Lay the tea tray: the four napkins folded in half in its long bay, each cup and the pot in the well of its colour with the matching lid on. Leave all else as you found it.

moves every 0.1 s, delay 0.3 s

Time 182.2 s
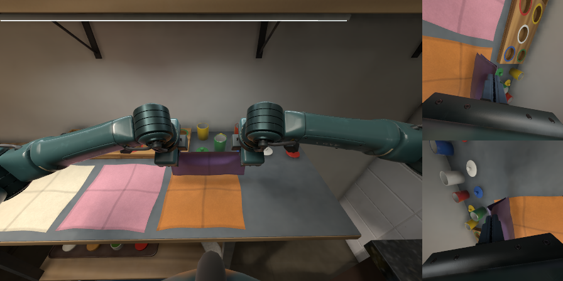C538 R525585343499583556500556417002e599546300 L478585343500582558500442582002e404558299 E500538

hold
hold
B501501500
B501503500
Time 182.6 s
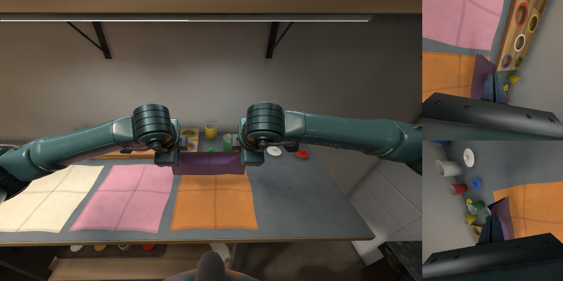C538 R525585343500583556500556417002e600546300 L478585343500582558500442582002e406558299 E500538

B500504500
B500504500
B500505500
B500506500
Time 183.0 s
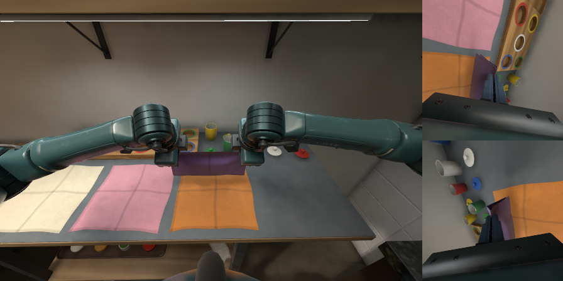C538 R525585343499583556500556417002e600546300 L478585343500582558500442582002e405558299 E500538

B501507500
B501508500
B500508500
B500508501
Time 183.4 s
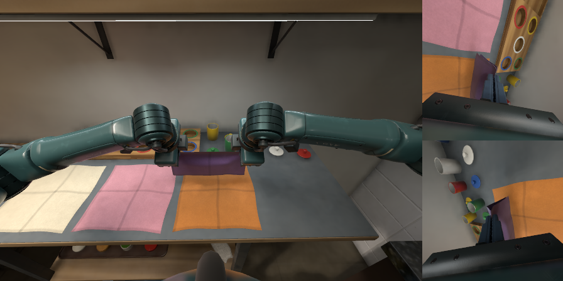C538 R525585343499583556500556417002e600546300 L478585343500582558500442582002e405558299 E500538

B501509501
B501510500
L499500501 B501510500
B500510500
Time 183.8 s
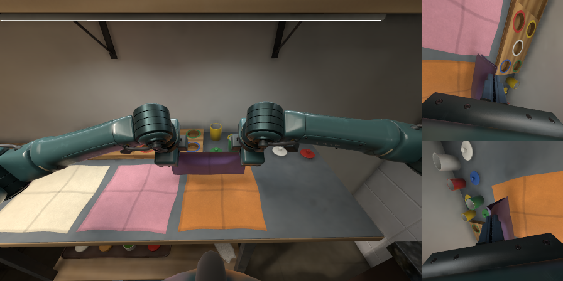C538 R525585343499582557500557418002e599546300 L478584343500582558500442582002e405558300 E500538

B500510500
B501510500
B501510500
B501511500
